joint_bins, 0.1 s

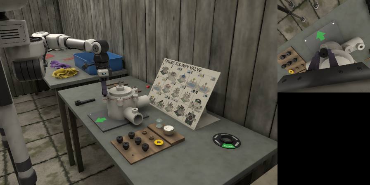R joints -70 98 87 138 82 86 -43, 562 -1 929, 0 0 -100, 43 90 0, 27. Torso joints 637. Base. Camera 50 -892 1310, 60 72 -37, 76 -65 -3

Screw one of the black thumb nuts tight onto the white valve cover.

128 126 127 128 129 130 171 37 128 128 128 128
